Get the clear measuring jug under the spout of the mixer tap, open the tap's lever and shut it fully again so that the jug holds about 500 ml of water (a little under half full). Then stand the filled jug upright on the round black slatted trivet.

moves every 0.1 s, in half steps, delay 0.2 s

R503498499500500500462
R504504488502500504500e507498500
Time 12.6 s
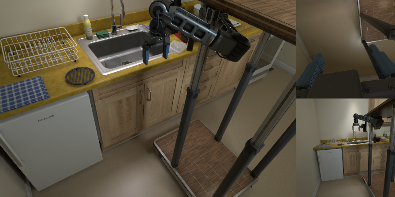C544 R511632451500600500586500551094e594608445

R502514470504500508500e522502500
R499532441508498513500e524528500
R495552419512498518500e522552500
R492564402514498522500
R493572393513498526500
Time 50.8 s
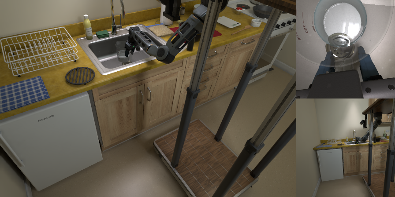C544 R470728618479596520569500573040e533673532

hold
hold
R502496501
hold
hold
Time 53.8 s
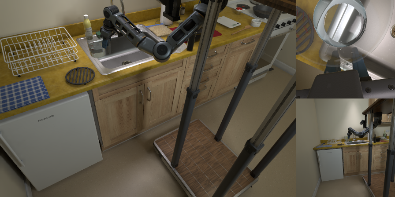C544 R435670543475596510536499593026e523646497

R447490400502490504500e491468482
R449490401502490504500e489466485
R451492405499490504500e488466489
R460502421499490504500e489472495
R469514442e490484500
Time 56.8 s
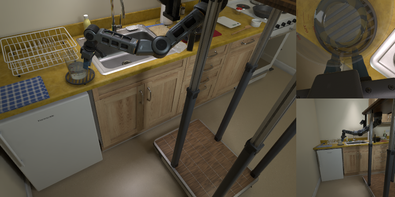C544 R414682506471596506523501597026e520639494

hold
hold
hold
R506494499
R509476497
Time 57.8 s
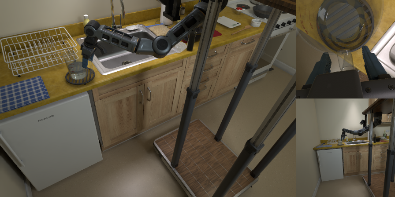C544 R418671505472596507523500597065e521636491

R532430493
R525454495
R515474496
hold
R503496499
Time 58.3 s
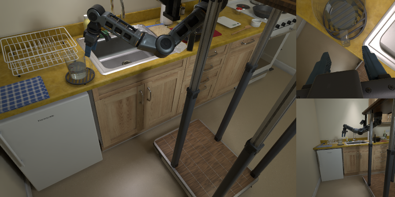C544 R425654504472596507523500597065e523632485

hold
hold
hold
hold
hold
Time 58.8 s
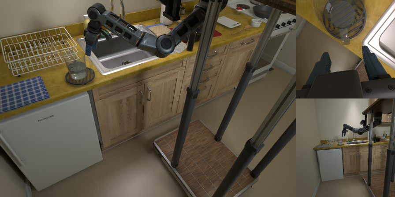C544 R425654504472596507523500597065e523632486

hold
hold
hold
hold
hold
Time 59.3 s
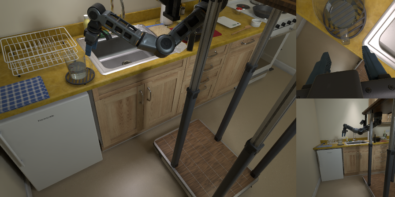C544 R425654503472596507523500597065e523632486

hold
hold
hold
hold
hold
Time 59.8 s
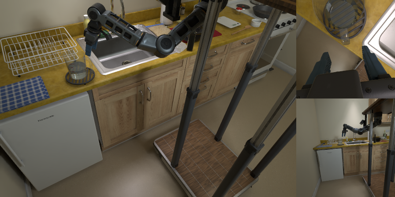C544 R425654503472596507523500597065e523632486

done
